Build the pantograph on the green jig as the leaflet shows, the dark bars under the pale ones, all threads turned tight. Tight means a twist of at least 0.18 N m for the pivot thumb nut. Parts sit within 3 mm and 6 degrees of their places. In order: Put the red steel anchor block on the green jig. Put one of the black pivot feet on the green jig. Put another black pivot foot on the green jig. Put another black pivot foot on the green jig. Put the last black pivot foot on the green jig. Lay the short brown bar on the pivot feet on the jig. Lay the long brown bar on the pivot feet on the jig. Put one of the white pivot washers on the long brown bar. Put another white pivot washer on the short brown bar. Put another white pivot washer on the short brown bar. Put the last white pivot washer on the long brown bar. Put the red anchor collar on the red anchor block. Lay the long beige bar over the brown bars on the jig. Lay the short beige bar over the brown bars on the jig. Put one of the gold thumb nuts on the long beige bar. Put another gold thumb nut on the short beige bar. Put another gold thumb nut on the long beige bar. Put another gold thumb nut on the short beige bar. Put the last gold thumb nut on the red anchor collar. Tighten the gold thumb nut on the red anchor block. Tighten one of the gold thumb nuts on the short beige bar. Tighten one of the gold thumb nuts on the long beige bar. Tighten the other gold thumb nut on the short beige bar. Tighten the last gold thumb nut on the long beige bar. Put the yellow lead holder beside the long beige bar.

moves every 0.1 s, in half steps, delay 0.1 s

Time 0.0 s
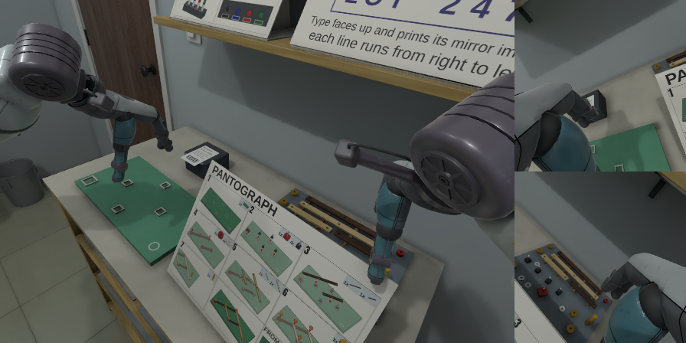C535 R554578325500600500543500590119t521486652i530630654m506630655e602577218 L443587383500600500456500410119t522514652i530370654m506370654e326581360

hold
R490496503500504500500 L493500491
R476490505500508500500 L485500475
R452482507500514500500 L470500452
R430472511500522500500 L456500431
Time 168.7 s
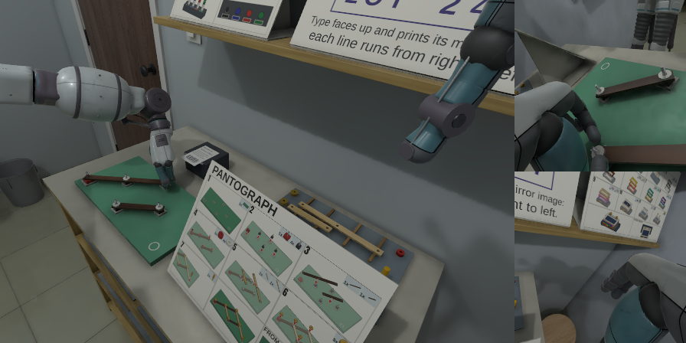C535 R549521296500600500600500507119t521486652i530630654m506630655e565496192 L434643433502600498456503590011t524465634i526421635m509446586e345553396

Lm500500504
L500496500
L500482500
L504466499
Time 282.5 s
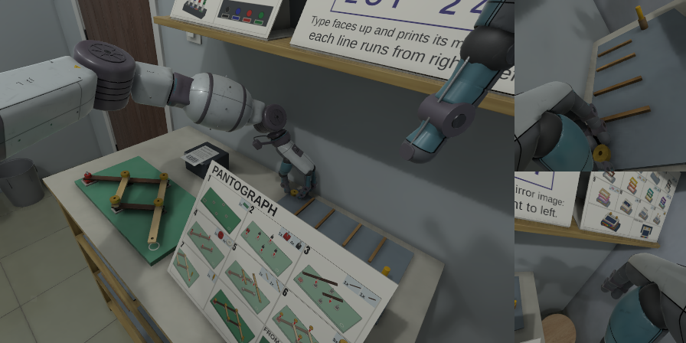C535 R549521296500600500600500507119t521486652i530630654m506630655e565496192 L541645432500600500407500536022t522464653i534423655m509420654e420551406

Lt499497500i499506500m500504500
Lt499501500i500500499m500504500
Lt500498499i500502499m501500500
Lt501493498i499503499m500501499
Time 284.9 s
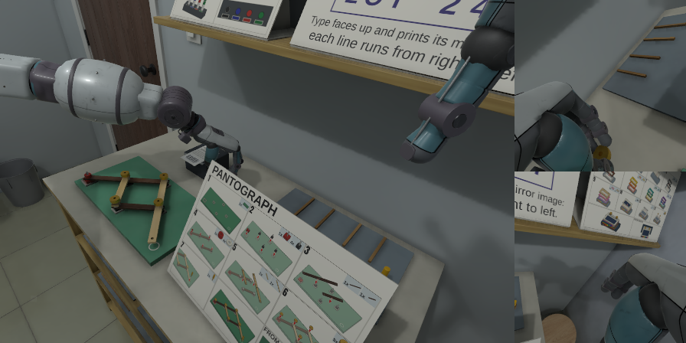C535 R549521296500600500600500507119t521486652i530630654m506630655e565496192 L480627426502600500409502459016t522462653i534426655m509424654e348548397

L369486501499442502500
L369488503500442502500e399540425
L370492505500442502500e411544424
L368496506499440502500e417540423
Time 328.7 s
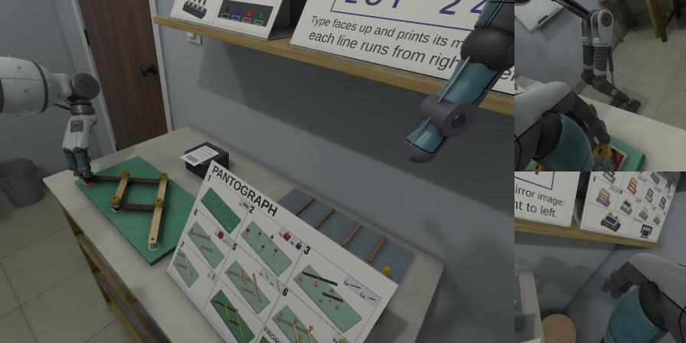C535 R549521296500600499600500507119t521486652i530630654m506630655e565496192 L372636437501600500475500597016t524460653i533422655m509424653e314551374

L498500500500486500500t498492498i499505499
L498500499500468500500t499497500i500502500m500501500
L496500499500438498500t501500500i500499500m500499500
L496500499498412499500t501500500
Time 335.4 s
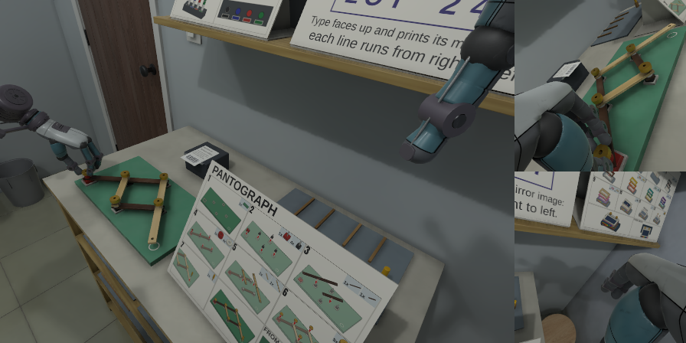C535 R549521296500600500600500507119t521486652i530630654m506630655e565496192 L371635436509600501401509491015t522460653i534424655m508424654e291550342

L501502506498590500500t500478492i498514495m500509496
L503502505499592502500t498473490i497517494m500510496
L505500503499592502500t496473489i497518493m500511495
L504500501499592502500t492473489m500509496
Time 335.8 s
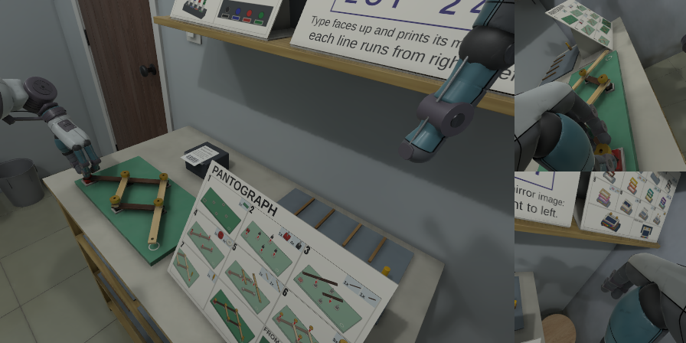C535 R549521296500600499600500507119t521486652i530630654m506630655e565496192 L371636437509600497414509550012t530458652i534423655m508427653e302553359

L504500501499588502500t490473489i497519493e564498573
L502500501499558502500
Lt487474489m501506497
L500500498499506502500t488474490m501503499
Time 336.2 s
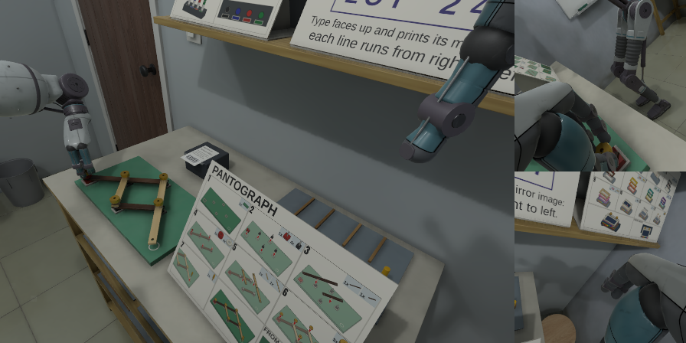C535 R549521296500600499600500507119t521486652i530630654m506630655e565496192 L372636437506600493453509588011t531457652i534421655m507430652e313553373

Lt487475490
L498500499500500502500t492482493i498516495m501502499
L497500497500488502500t497493498i499505499m500501500
L497500497500472500500t501500500i499500500m500500499
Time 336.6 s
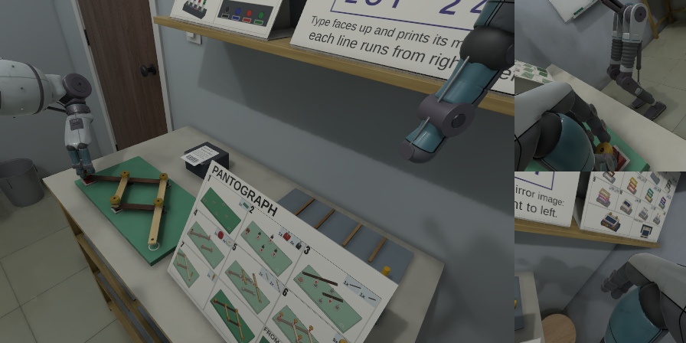C535 R549521296500600499600500507119t521486652i530630654m506630655e565496192 L372636437505600492454509588012t529458652i534421655m508430652e314553373

L495500497500444500500t501500500i500499500m500499500
L493502496500420500500e442508433
L492500494501406498500t501500500i500499500m500499500
L495500495501402498500t501501499i500497499m500498499
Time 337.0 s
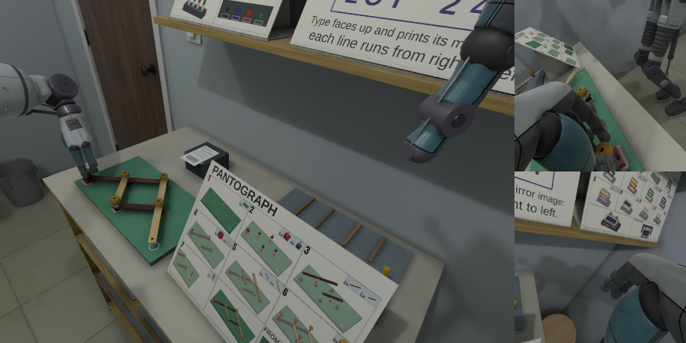C535 R549521296500600499600500507119t521486652i530630654m506630655e565496192 L371636437506600494425508566017t529461653i534419656m508428652e307553366

L495498495501402498500t498504499i500496499m500493500
L497498495501402498500t494505500i500498500m501492501e437492396
L497498495503402497500t493505501m501492502
L501498496503408497500t495502501i500501500m501496502
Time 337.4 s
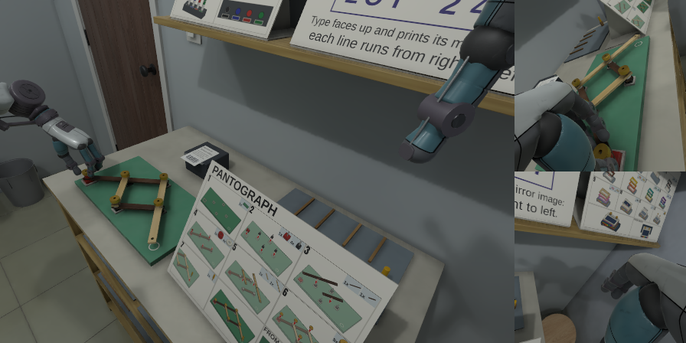C535 R549521296500600499600500507119t521486652i530630654m506630655e565496192 L371636436508600499400508504026t527464652i534416655m508420653e294552347

L501498496503440497500m501500501
Lt498500500
Lm500501500
L499500502
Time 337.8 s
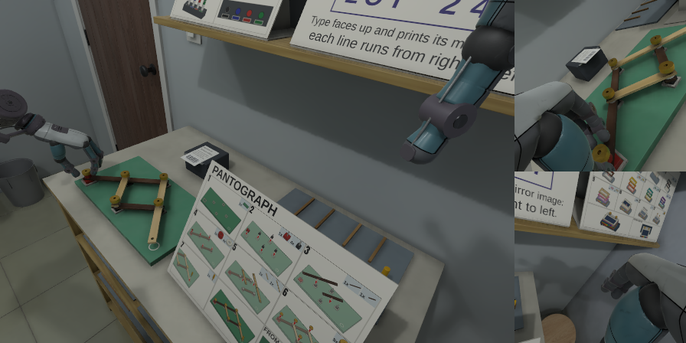C535 R549521296500600500600500507119t521486652i530630654m506630655e565496192 L371636435508600503408508462029t522467653i534417655m509417655e288544336

hold
hold
Lt500497500i500504500m500504500
Lt500493500i500506500m500507500
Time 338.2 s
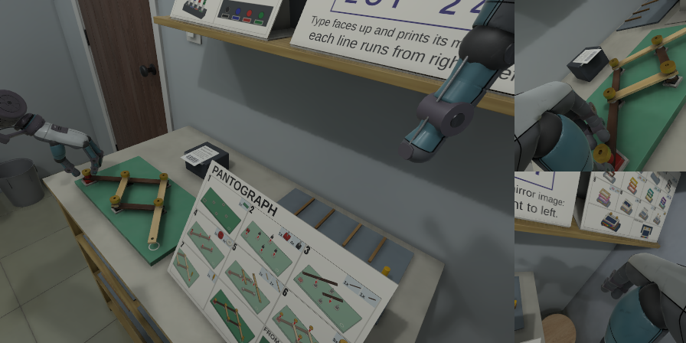C535 R549521296500600499600500507119t521486652i530630654m506630655e565496192 L371636436509600504408509462029t522467653i534417655m509417655e288544336

Lt500490500i500506500m500505500
Lt500496500i500506500m500501500
Lt500496499i499503499m500504499
Lt501484495i498508497m499510496
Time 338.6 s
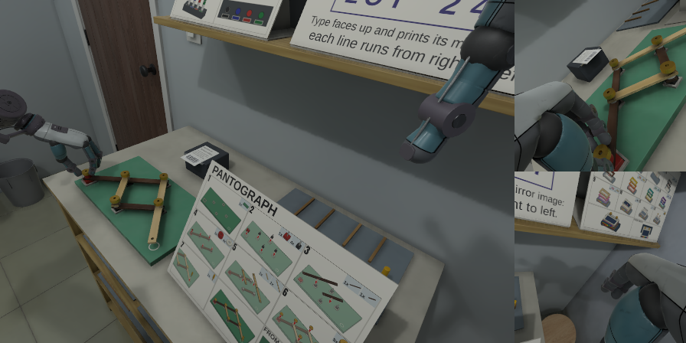C535 R549521296500600500600500507119t521486652i530630654m506630655e565496192 L371635436508600504408509462018t522461654i534423655m509421655e288544336

Lt502479493i498510496m499512495
hold
L500500502500518500500t502479493i498510497m500512496
L499500502500552500500t503476492i498512496m500513495
L499502504500580500500t503474490i498514495m499515494
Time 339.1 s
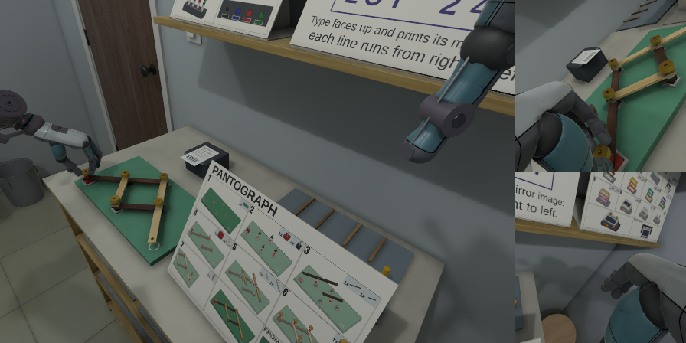C535 R549521296500600500600500507119t521486652i530630654m506630655e565496192 L371636436508600504407509466015t522459653i534424654m509423655e288546336

L501502506498590500500t501472489i498516495
L501502506498592500500
L503500505499592502500t495475491m501511495
L505500503499592502500
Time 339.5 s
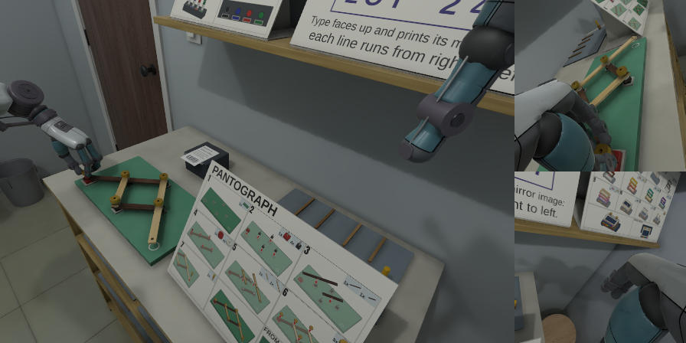C535 R549521296500600500600500507119t521486652i530630654m506630655e565496192 L371636437510600499403510524011t530457652i535423655m507427654e296554350

L504500501497592503500t487478492i496517494m501507497
L502500501497574503500t484479492i496516494m501503498
L500502500499540502500t485481493i497516495m501500500
Lt485483493i498516495m501498501
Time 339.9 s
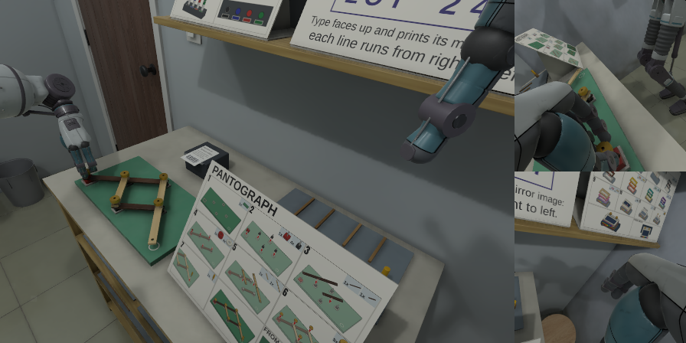C535 R549521296500600499600500507119t521486652i530630654m506630655e565495192 L372636437508600494433510574010t531457652i534419656m508432652e309553368

Lt494484494i497518494
Lt503487496i496522493m500500501
Li496521494
Lt504487496i497520494m500499501
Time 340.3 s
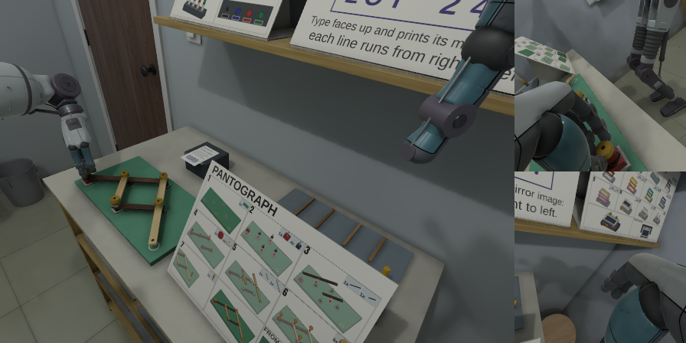C535 R549521296500600500600500507119t521486652i530630654m506630655e565496192 L372636437507600494437509577008t516454651i535419656m508432652e310552369

Lt504487496i497517495m501498501
Lt504488497m501497502
Lt503492498i498511497m500498501
Lt500498499i500503499m499500500
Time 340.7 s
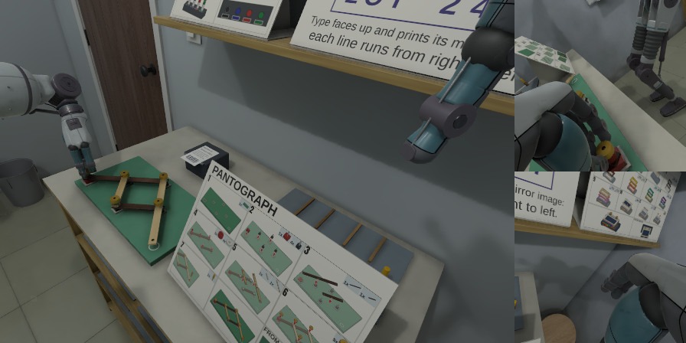C535 R549521296500600500600500507119t521486652i530630654m506630655e565496192 L372635437507600494437509577008t517455652i535419656m509432652e310552369

Lt499500500i501500500
Li500499500m500499500
Lt500501500m501498500
hold
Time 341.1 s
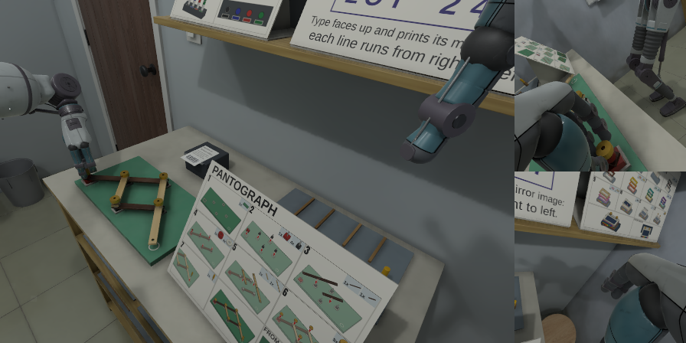C535 R549521296500600499600500507119t521486652i530630654m506630655e565496192 L372636437507600494437509577010t516456652i536417656m508433652e310552369

Lt500504499i499497499m500495500
Lt502509501i499496499m500486502
Lt503510501i498496498m501481502
L498500499500500502500t504507502i499499499m501483503
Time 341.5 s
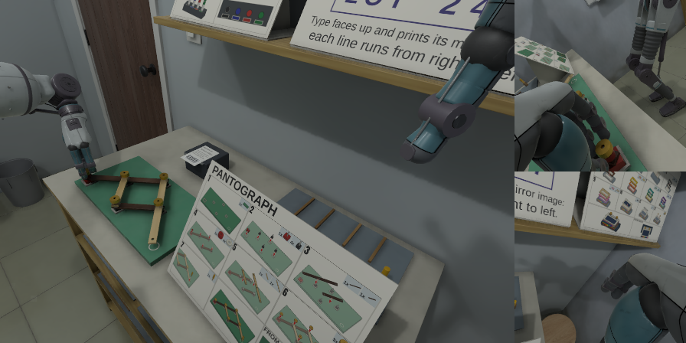C535 R549521296500600499600500507119t521486652i530630654m506630655e565496192 L371636437507600493438509578019t517460651i535414656m508427652e310552369

Lt503504501i499502500m501493502
Li500503500m500501500
Lm500504500
hold
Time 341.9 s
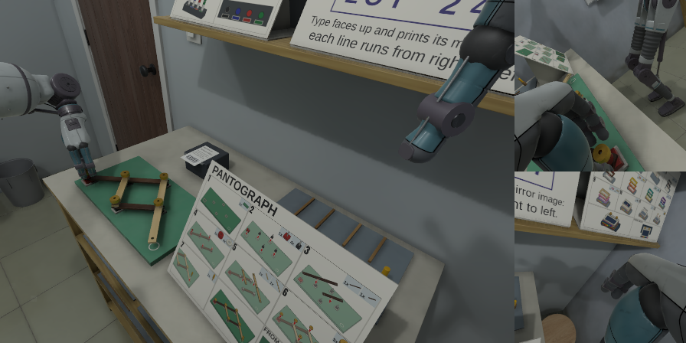C535 R549521296500600500600500507119t521486652i530630654m506630655e565496192 L371636437506600494437509578034t521468653i533415655m509412655e310552369

Lm500502500
hold
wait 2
L500498500
L500482500e494506493
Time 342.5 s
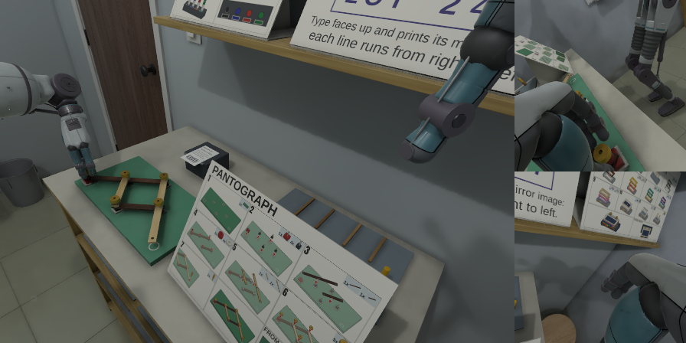C535 R549521296500600500600500507119t521486652i530630654m506630655e565496192 L371636437506600494438509578032t521468653i534415654m509416654e310552369

L500466500500498500500
L504462499500490500500
L507468496500478500500
L513474495500460500500
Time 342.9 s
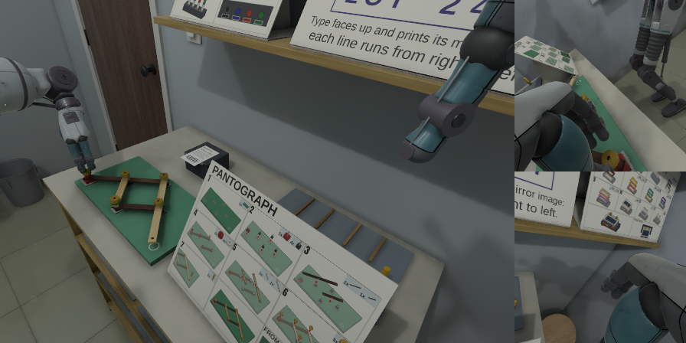C535 R549521296500600500600500507119t521486652i530630654m506630655e565496192 L372629437506600494434508575032t521468653i534415654m509416654e308553367

L517478492500446500500
L519484492500438502500e455504440
L521488493502436501500
L523490495502434500500
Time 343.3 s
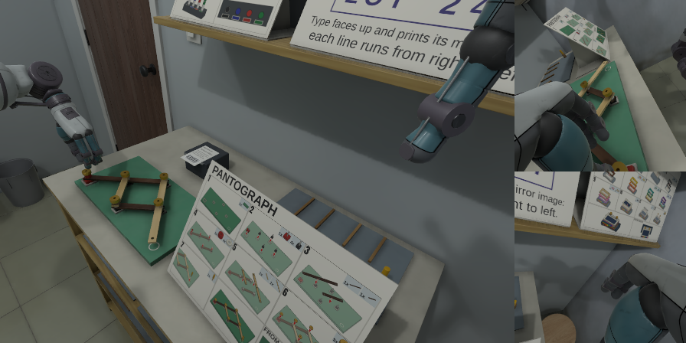C535 R549521296500600499600500507119t521486652i530630654m506630655e565495192 L375626436506600496413507550032t521468653i534415654m509416654e301553359

L523494493502432500500
L525494492502432500500
L525496494502434500500
L526496496502434500500
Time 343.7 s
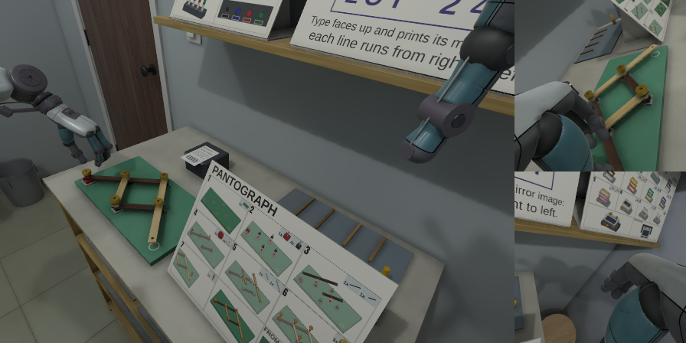C535 R549521296500600499600500507119t521486652i530630654m506630655e565495192 L380624434505600499400505499032t521468653i534415654m509416654e294550347

L526500496502434500500e483454461
L526500496502436500500e492440473
L524502497502440500500e504424491
L524500499502448500500e511414502
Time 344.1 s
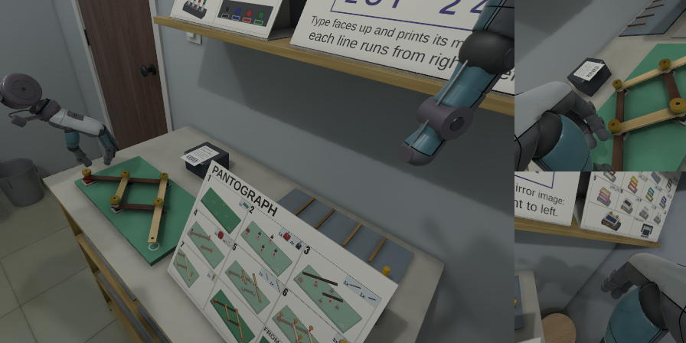C535 R549521296500600499600500507119t521486652i530630654m506630655e565496192 L385624434504600501411504454032t521468653i534415654m509416654e291540340

L520502499502454500500e519420512
L518504498502460500500e517442510
L518504498500460500500e505488505
L518504498500456502500e497528503
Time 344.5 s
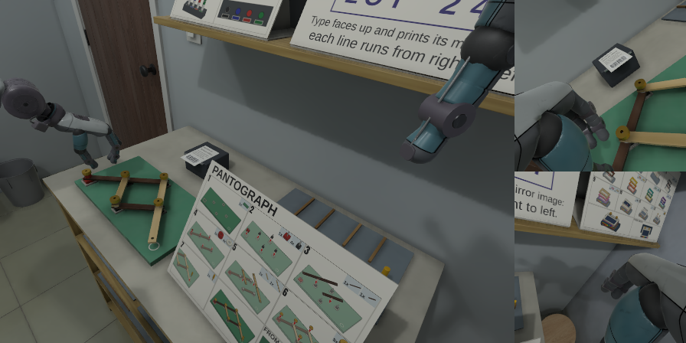C535 R549521296500600499600500507119t521486652i530630654m506630655e565496192 L389624433503600502430504429032t521468653i534415654m509416654e294525342

L519504502500454502500e493546506
L521506501500448502500e497550513
L525506502500440502500e512540532
L528508504500436502500
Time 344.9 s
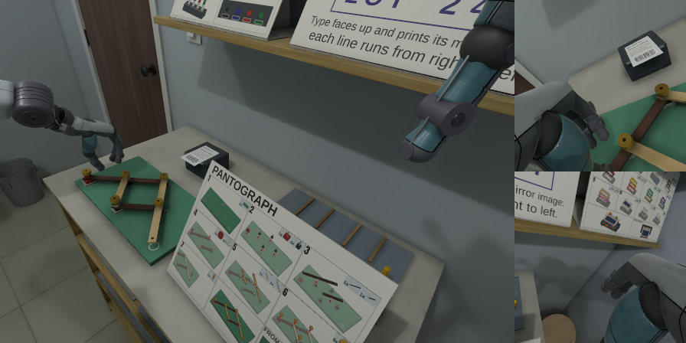C535 R549521296500600500600500507119t521486652i530630654m506630655e565496192 L393625433502600501454502411032t521468653i534415654m509416654e293532343

L528506504500434502500
L525508502499434502500
L525510502499434502500
L523512503499436502500e552530576
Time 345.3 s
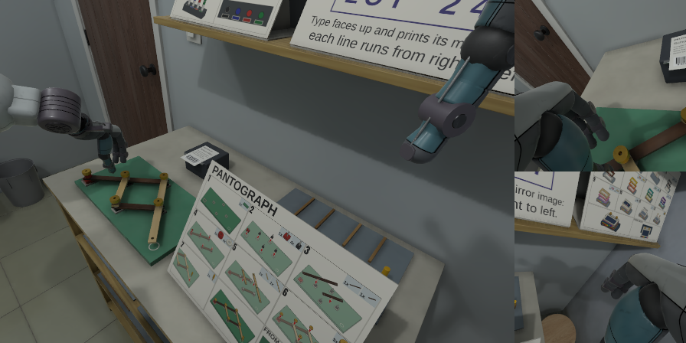C535 R549521296500600500600500507119t521486652i530630654m506630655e565496192 L399627434502600501505501400032t521468653i534415654m509416654e298539354

L521512503499438502500e558532575
L517510502497448503500
L513508501497462503500
L506504501499480504500
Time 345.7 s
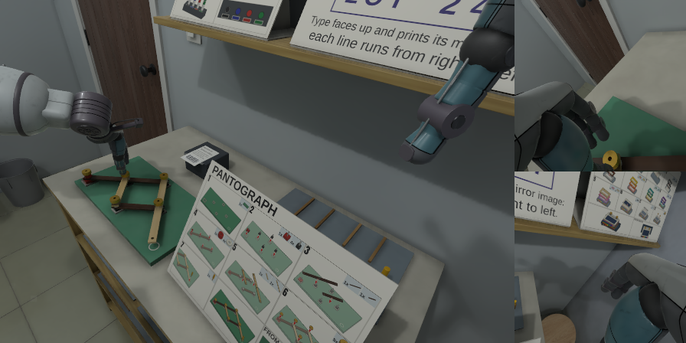C535 R549521296500600499600500507119t521486652i530630654m506630655e565496192 L402629435502600500543499410032t521468653i534415654m509416654e308544367

L502504500499492504500
hold
hold
L500500500500500500500
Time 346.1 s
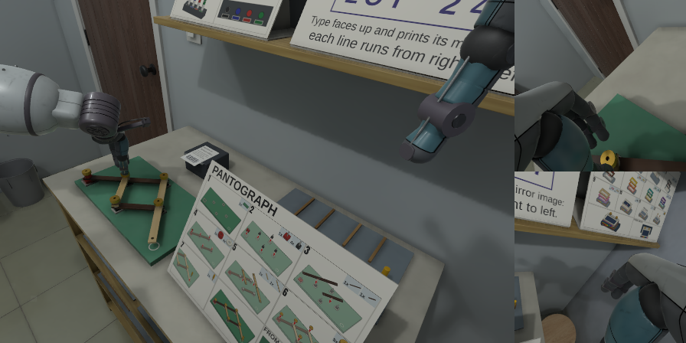C535 R549521296500600500600500507119t521486652i530630654m506630655e565496192 L403629435500600500549500413032t521468653i534415654m509416654e311545371

hold
L500502498500506500500t500498500i500502500m500502500
L498516499500530500500t501498500i500501500m500501500
L496528499500548500500t501493498i500503499m500503499
L495528497500536500500t500499500i500501500m500501500
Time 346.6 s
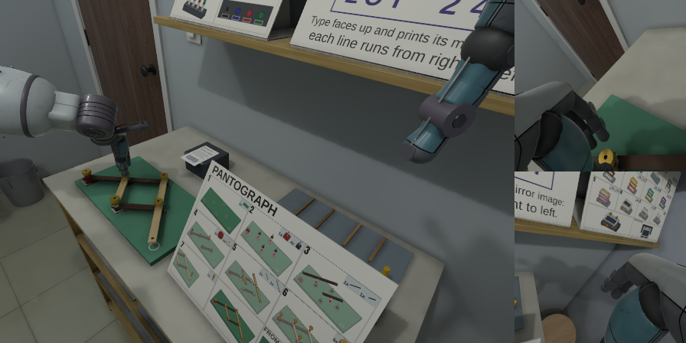C535 R549521296500600499600500507119t521486652i530630654m506630655e565496192 L403631435500600500537500407029t521466653i534417654m509417654e310544369

L497522497t500496499i500502499m500502499
L502512500500504498500t500493499i499503500m500503499
Lt500501500i500499500m500499500
Lt500505501m500498501
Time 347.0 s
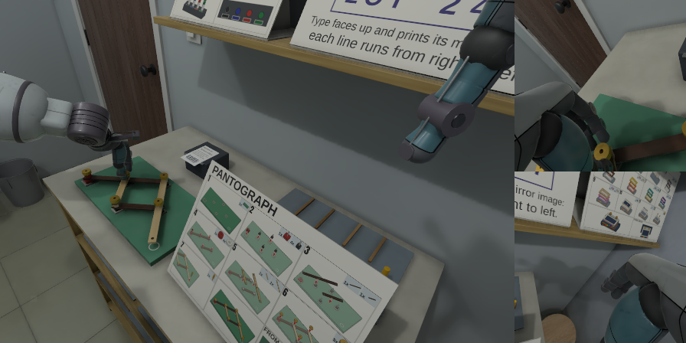C535 R549521296500600500600500507119t521486652i530630654m506630655e565496192 L403635434500600500526500403020t521460652i533419654m509420653e308542367

Lt500507501
Lt500504501i500500501
Lt500499500m500501500
Lt500495500i500504500m500504500
Li500506500
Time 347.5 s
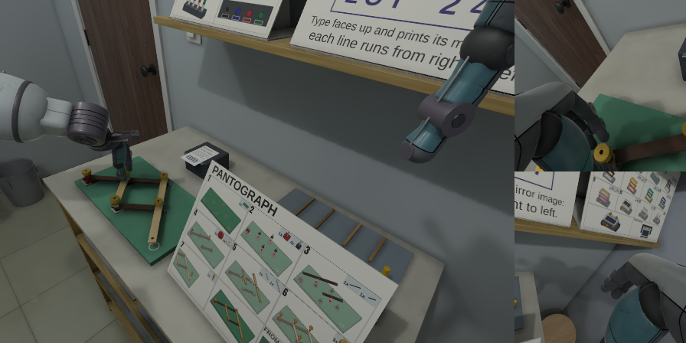C535 R549521296500600500600500507119t521486652i530630654m506630655e565496192 L403635434500600500526500403028t521467653i534418655m509418654e308542366

Lt500496500i500506500m500504500
Lt500496500m500504500
Lt500497499i500502499m500501500
Lt501494498i499503498m500501499
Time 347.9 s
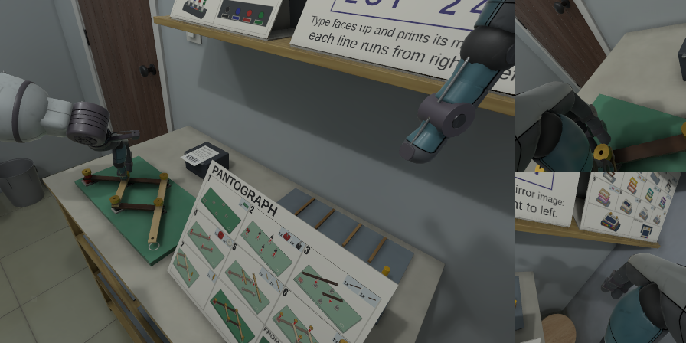C535 R549521296500600500600500507119t521486652i530630654m506630655e565496192 L403635434500600500526500403019t521462653i534422655m509423654e308542367

Lt501493498m500502499
L500500500500510500500t501492498i499504499m500503499
L500500500500546500500i499505499e472492466
L498500500500582500500m500503499
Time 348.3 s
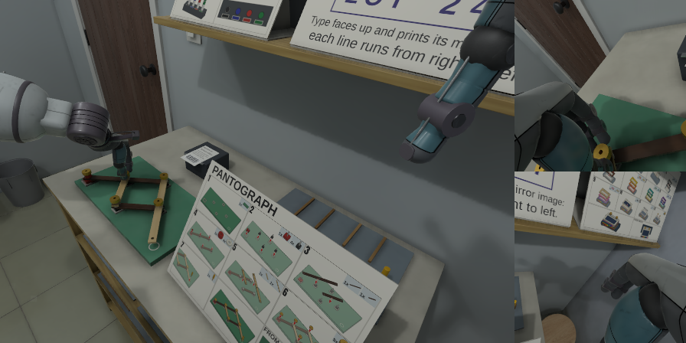C535 R549521296500600499600500507119t521486652i530630654m506630655e565496192 L403635434500600500524500403017t522461653i533422654m509423654e307542366

L496500499500592498500t500492498i500506499
L496502499500588498500t501490497i500506498m500504498e474462457
L498500500500576498500t501488497i499507498m500505498
L498500500499560496500
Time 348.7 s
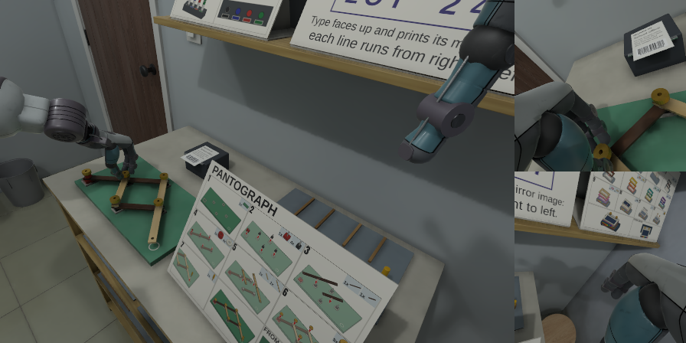C535 R549521296500600500600500507119t521486652i530630654m506630655e565496192 L402635434499600499466499406017t522460653i534423655m509423654e301536357

L498500500499550496500
L498500500500546498500i499507498e512464506
L498500500500544498500e520460514
L500500500500542498500e522458517
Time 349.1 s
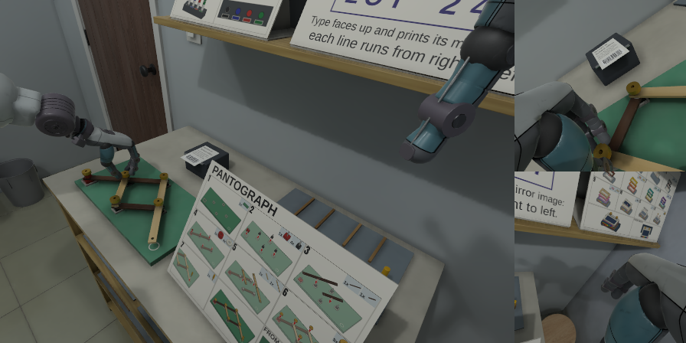C535 R549521296500600499600500507119t521486652i530630654m506630655e565496192 L402635434500600500433500426016t522460653i534423655m509423654e302528356

L500502502500540498500
L500502502500538500500
L500500500498538500500
L498500500498538500500
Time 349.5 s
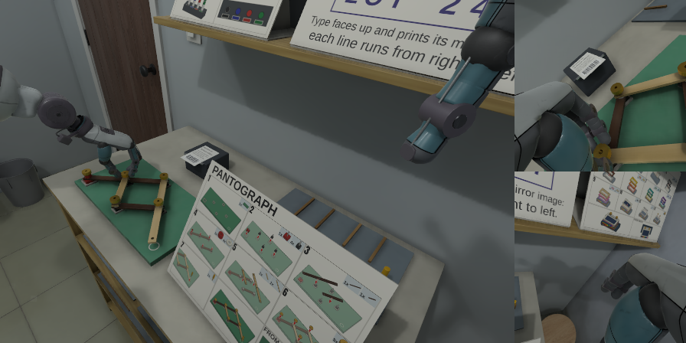C535 R549521296500600500600500507119t521486652i530630654m506630655e565496192 L402635435500600501415501448016t522460653i534423654m509424654e304525358

L498502500500542500500
L500502500500556500500
L502500500498570500500
L500500502498580500500
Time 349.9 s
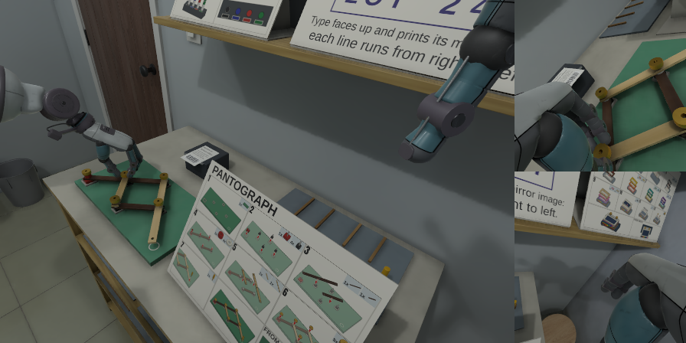C535 R549521296500600500600500507119t521486652i530630654m506630655e565496192 L402635435500600501403501477016t522460653i534423654m509423654e302535359

L501502504498592500500
L500502502499602502500
L500502502499608502500
L500502502499608502500
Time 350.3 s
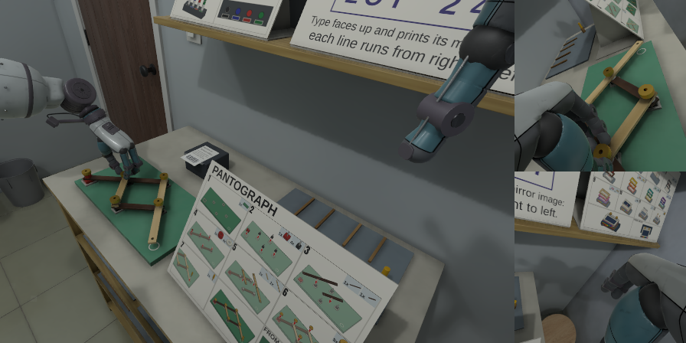C535 R549521296500600500600500507119t521486652i530630654m506630655e565496192 L402635435501600501408501540016t522460653i534423654m509424654e310544370

L502502501499608504500
L502502501499608504500
L502502501499608504500
L500502500499592506500
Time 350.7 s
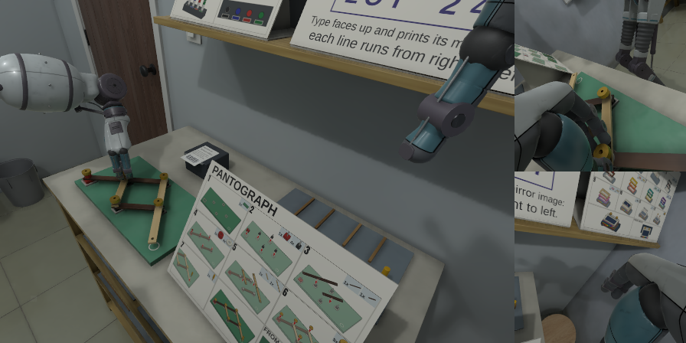C535 R549521296500600499600500507119t521486652i530630654m506630655e565496192 L403635435503600501462500592016t522460653i534423654m509424654e325547383

L500502500501552506500
hold
Lt501490497
Lt500493498i499505499m499503499
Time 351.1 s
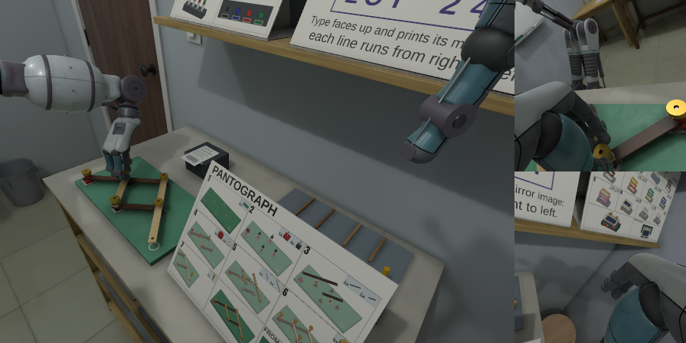C535 R549521296500600499600500507119t521486652i530630654m506630655e565496192 L403635435502600500503500600016t522460653i534423654m509424654e332549388

hold
hold
Lt501492498
hold
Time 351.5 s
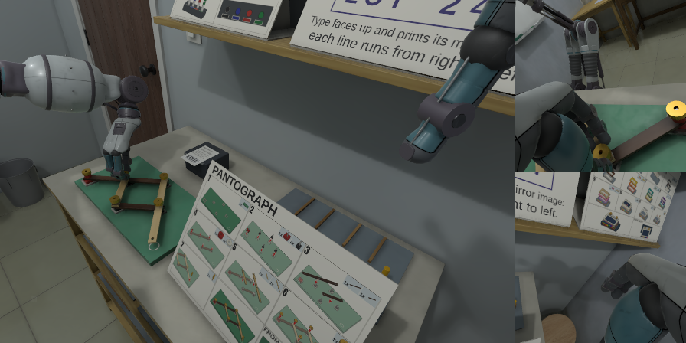C535 R549521296500600500600500507119t521486652i530630654m506630655e565496192 L403635435501600500503500600017t521461653i534423655m508424654e333549389

L499502502
hold
L500502500
hold
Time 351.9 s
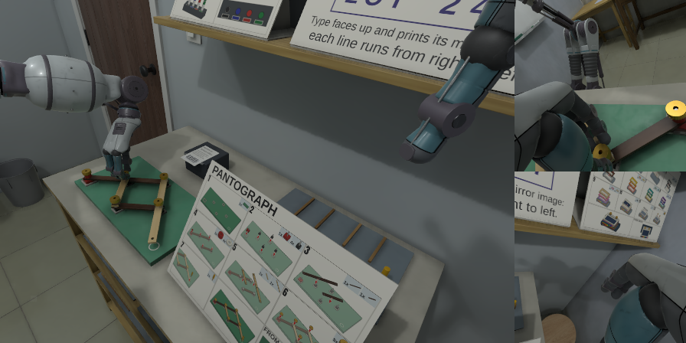C535 R549521296500600500600500507119t521486652i530630654m506630655e565496192 L403635435501600500503500600017t521461653i534423655m508424654e333549389

L500502500500490500500t500497499i500502499m500501499
L498502500500474500500t500501500i500499500m500499500
L498502500500446500500e469498481
L498502500500418500500i500499500m500499500
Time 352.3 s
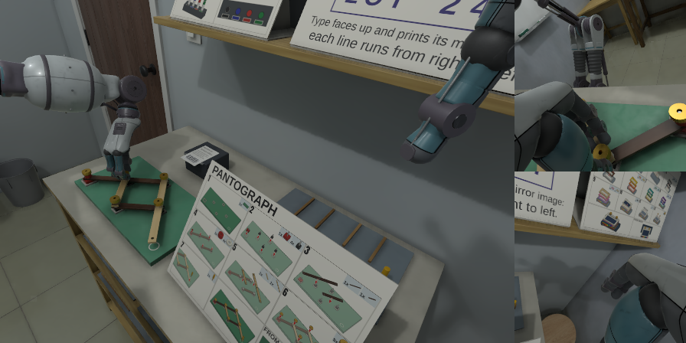C535 R549521296500600500600500507119t521486652i530630654m506630655e565496192 L403635435500600500495500600018t521462653i534423654m508423654e332549388

L496500499500400498500t501501500i500498500m500499500e433492452
L496498499501396498500t501502500i500497500m500498500
L498498499501396496500t501503500i500496500m500497500
L497500497501396498500t500502500i500498500
